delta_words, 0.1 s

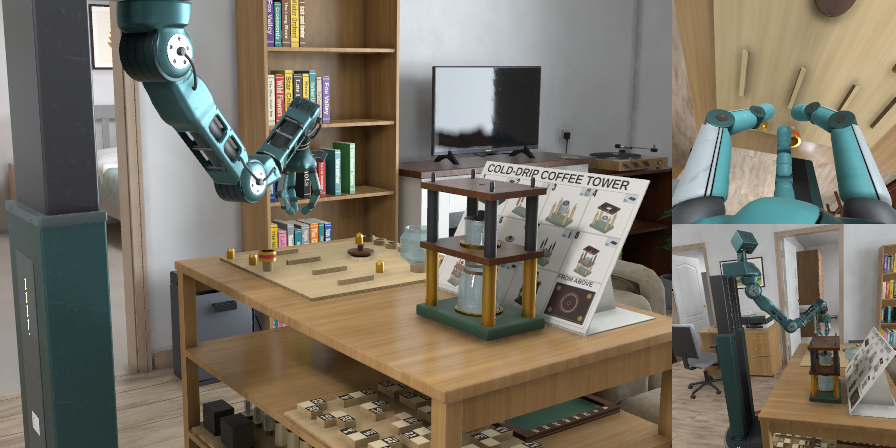R -96 317 1975, 0 100 0, 31 0 -95, 23, tips 0 -22 151, 16 9 151, -16 9 150. Base. Camera 1273, 0 18 98, 100 1 0

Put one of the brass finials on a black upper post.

R left 57 down 20 away 14 ccw 4 open 9t500498501i505503502m495503502
